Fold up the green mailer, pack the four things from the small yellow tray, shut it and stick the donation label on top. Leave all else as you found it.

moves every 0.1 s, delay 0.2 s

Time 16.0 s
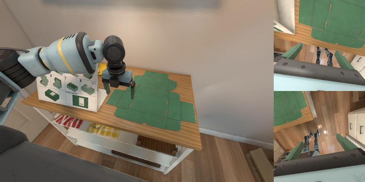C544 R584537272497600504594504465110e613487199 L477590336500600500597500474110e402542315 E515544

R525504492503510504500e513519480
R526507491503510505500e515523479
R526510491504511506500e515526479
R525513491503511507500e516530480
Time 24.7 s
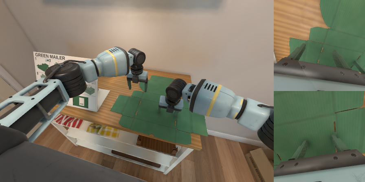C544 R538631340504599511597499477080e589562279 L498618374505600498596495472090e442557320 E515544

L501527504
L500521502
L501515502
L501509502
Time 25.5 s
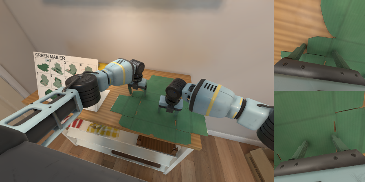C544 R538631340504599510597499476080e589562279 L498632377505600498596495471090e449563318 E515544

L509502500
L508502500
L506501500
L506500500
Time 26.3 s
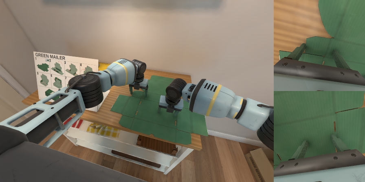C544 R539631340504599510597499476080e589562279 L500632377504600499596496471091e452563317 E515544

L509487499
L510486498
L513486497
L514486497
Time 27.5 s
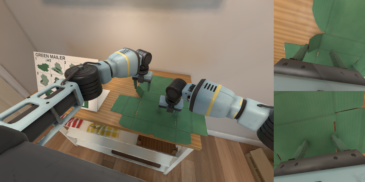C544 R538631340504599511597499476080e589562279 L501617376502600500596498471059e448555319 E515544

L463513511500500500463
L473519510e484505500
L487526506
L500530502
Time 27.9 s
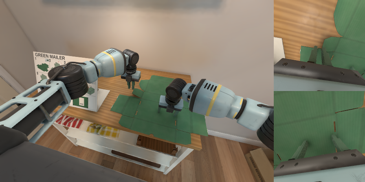C544 R539631340504599510597499476080e589562279 L484621381500600500596500472001e437557320 E515544

L508524499
L510513499
L512505499
L512502498
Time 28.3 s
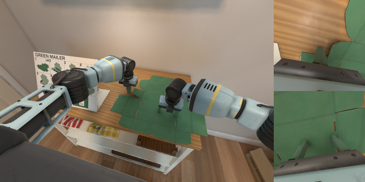C544 R538631340504599510597499476080e589562279 L484631381500600500596500471000e441562319 E515544

L509496499
L507489499
L510483499
L514480498
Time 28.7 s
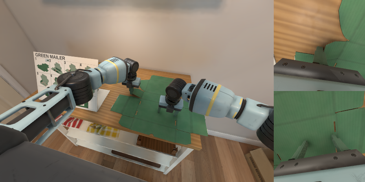C544 R539631340504599510597499476080e589562279 L488630380500600500596500472000e442561319 E515544

L522479495
L528481493499500499500
L533489492498500493500
L535499492496500487500
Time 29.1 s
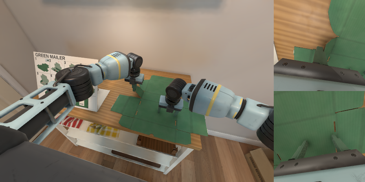C544 R539631340504599510597499476080e589562279 L496621378501600500596500471000e447557319 E515544

L534511492495500484500e507509498
L532520492495500485500
L524527495497500490500
L517529497
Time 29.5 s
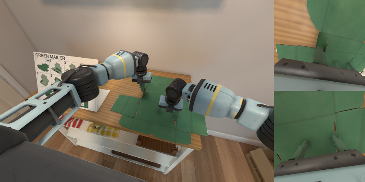C544 R539631340504599510597499476080e589562279 L510621373519598494594480472000e450560318 E515544

L508520500
L502506501
L496488503
L491473505
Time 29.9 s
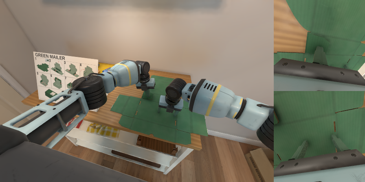C544 R539631340504599510597499476080e589562279 L516630371525597493592474472000e455564316 E515544

L485468507
L481472506
L480473507
L481475507e482485505
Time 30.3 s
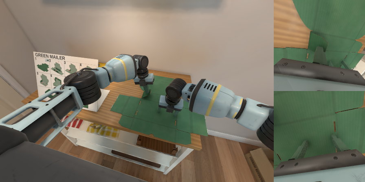C544 R539631340504599510597499476080e589562279 L511619373525597493593474472000e446559319 E515544

L488486505e490489503
Le498496502
L500502502
hold
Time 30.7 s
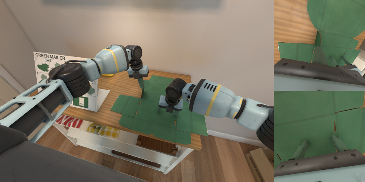C544 R539631340504599510597499476080e589563279 L505610375525597493592474472000e441555320 E515544

hold
hold
hold
L500503503
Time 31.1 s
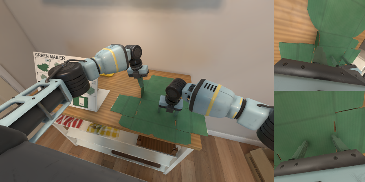C544 R539631340504599510597499476080e589562279 L505610375525597493592474472000e440554320 E515544

hold
hold
L501502501
hold
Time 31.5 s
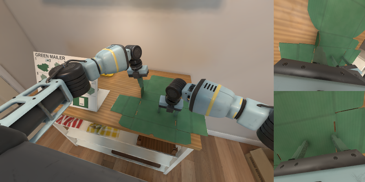C544 R539631340504599510597499476080e589562279 L504610375525597493592474472000e441555320 E515544

L499502497500503501512
L497501489501511502500
L495500482503517503522
L495500479503518503500
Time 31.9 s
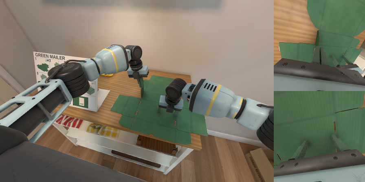C544 R538631340504599510597499476080e589562279 L504610373523597492591476465012e439555320 E515544

L495500479503518503512
L495500479503518504500
L495500479502518504512
L495500480502518504500
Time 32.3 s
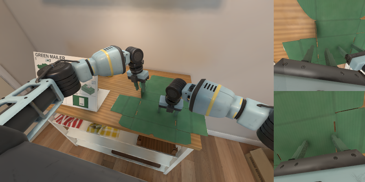C544 R539631340504599510597499476080e589562279 L502609363516598493578483440036e430554321 E515544

L495500480503518503512
L495499480503518503500e489494500
L495499480502518504513
L495500480502518504500
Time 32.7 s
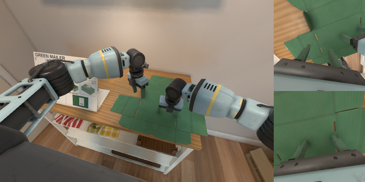C544 R539631340504599510597499476080e589562279 L499609353509599495559490420060e425553321 E515544

L496501480503518503513
L497501480503518503500
L500503480502518503505
L504506478502519502500
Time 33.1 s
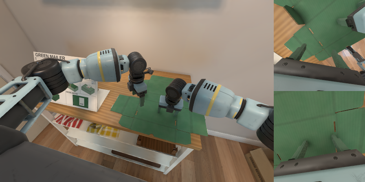C544 R539631340504599510597499476080e589562279 L497608343503600498536497407086e422552320 E515544

L508510476502519501500
L512513476502518501500e508502501
L516515476501518501500
L518516476501519500500
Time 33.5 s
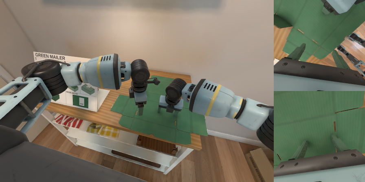C544 R539631340504599510597499476080e589562279 L500612332501600502508502400091e423553321 E515544

L518519475501519500500
L517520475501518500500
L514523480501514500500
L509529489501508500500
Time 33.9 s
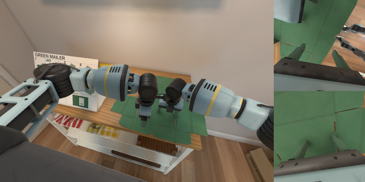C544 R538631340504599510597499476080e589562279 L508619321501600504479504402091e430557320 E515544

L504530497500504500500
L501526501e503510498
L500518502
hold
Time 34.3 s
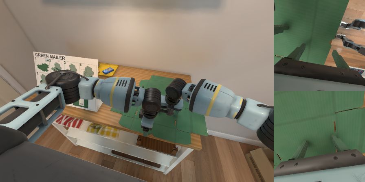C544 R538631340504599510597499476080e589562279 L510631317501600505471505404091e433563319 E515544

hold
L500505502
hold
L501504504
L502502509
L503501513
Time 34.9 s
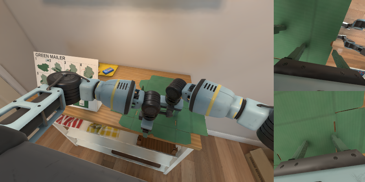C544 R539631340504599511597499476080e589562279 L510632318502600506471506404090e433563320 E515544

L502501511
L502501510
hold
L502500510
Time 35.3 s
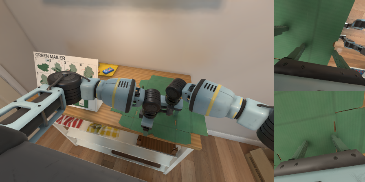C544 R539631340504599511597499476080e589562280 L511632320502600504471505404092e434563320 E515544

L502499510
L502496510
L502491511
L503486512
L504484510
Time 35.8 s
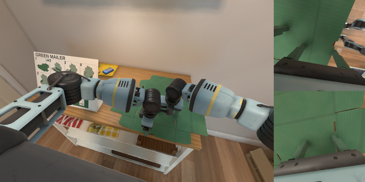C544 R539631340504599511597499476080e589562279 L511631320501600504471504404092e434562320 E515544

L505484510
L505483513
L506484515
L506488515
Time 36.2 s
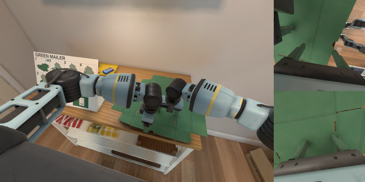C544 R539631340504599511597499476080e589562279 L511625322500600504470504405092e434559320 E515544

L505491514
L505492515
L501495508
L490501489501499499500
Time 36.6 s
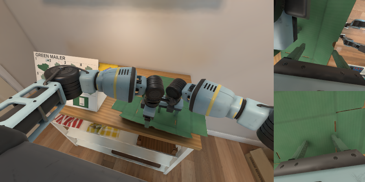C544 R539631341504599511597499476080e589562279 L512620326500600503470503405092e435556321 E515544

L481505472500499500500e480500500
L477505465499499500500e480500500
Re501505499 L478505464
L477506464498500501500
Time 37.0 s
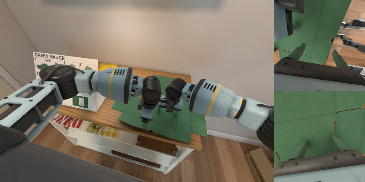C544 R539631340504599511597499476080e589562279 L507620318501600503471504404091e428556320 E515544

L478505464
L478506464497500501500
L479512471
L482523486
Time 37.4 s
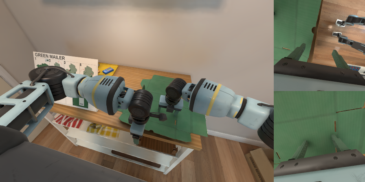C544 R539631340504599511597499476080e589561279 L497622302501600502471502404091e421559319 E515544

L488526500
L494518507
L499509511
L503504514
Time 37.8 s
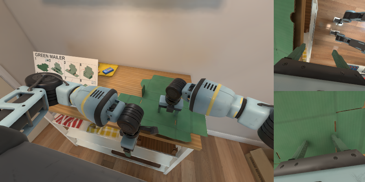C544 R539631340504599511597499476080e589561279 L490631296500600500472500404091e416564317 E515544

L504498513
L504492511
L503485509e502487503
L504479512
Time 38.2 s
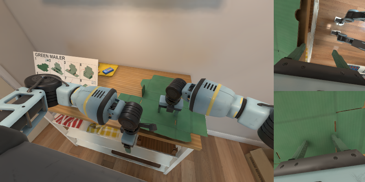C544 R539631340504599511597499476080e589561279 L491631301500600500471500404091e416563318 E515544

L506477519
L508479526
L510483533
L511491539
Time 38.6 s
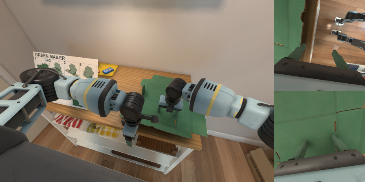C544 R539631340504599511597499476080e589561279 L493622307500600500471500404090e417557319 E515544

L510501540
L508510535
L507513527
L504514519
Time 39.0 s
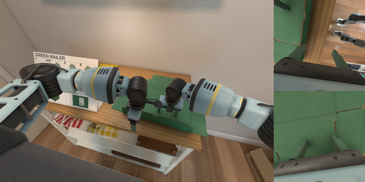C544 R539631340504599511597499476080e589561279 L497618322500600500471500404090e420556320 E515544

L498507506
L489494488e489493499
L481488474e480490498
L475493469e475495496
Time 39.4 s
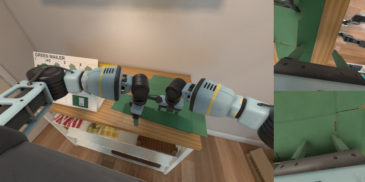C544 R538631340504599511597499476080e589561279 L498621326501600500471500404091e420556320 E515544

L470502470e471501494
L465507475e467503491
L470508483e472503491
L485505493
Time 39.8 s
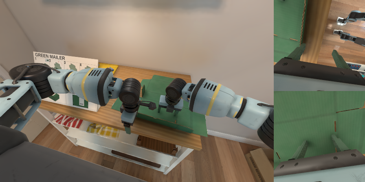C544 R539631340504599511597499476080e589561279 L486619313500600501471501404091e407555317 E515544

hold
L501501501
hold
hold
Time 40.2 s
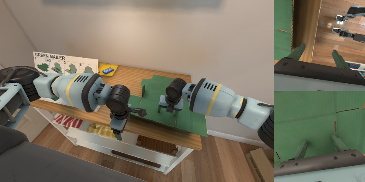C544 R539631340504599511597499476080e589561279 L480620310500600500471500404091e403555315 E515544

hold
L500500501
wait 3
R499513497 L494508505504500499500
R499511497 L488515508509500497500
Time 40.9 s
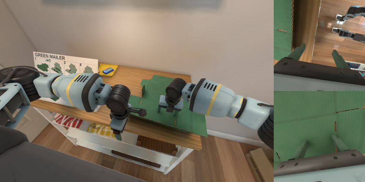C544 R539631340504599511597499476080e589561279 L480620309500600500471500404091e403555316 E515544

R499510497 L485517508511500497500
L487515510510500497500
L497510521507500498500
L505505532503500499500
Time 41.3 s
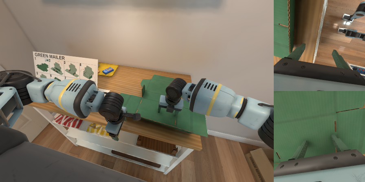C544 R539631340504599511597499476080e589561279 L475626313504599515472516405091e396558312 E515544

L512502535
L515500532501500500500
L521500526e521497509
L527500520e527498510
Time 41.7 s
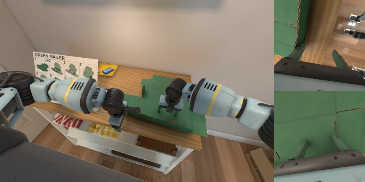C544 R539631340504599511597499476080e589561279 L479627327505598518472519406091e400558313 E515544

L530500510499500500500e529500509
L530500501498500500500
L529499493495500501500
L525497486492500502500
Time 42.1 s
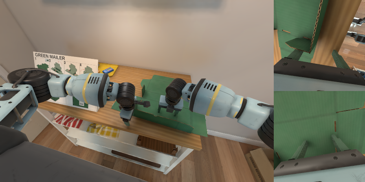C544 R539631340504599511597499476080e589561279 L491628332505598517472517406091e412558318 E515544

L517496483492501503500
L509497484492501503478
L505498494493500502500
L504499504495500501460
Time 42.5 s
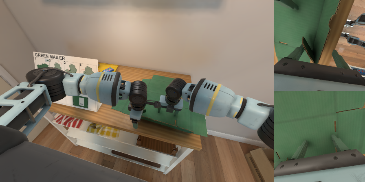C544 R539631340504599511597499476080e589561279 L499626325501600505471505404091e421559319 E515544

L503500509497500501470
L502500510499500500462
L502501510
L502502511500500500467
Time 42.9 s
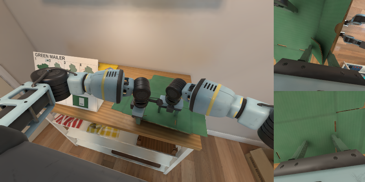C544 R539631340504599511597499476080e589561279 L500625327500600500471500404034e424559319 E515544

L502502507
hold
hold
L499502500500500501510
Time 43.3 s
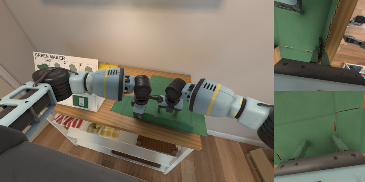C544 R538631340504599511597499476080e589561279 L501625330500600500471500404009e425559320 E515544

hold
hold
L500501501499500500497
hold
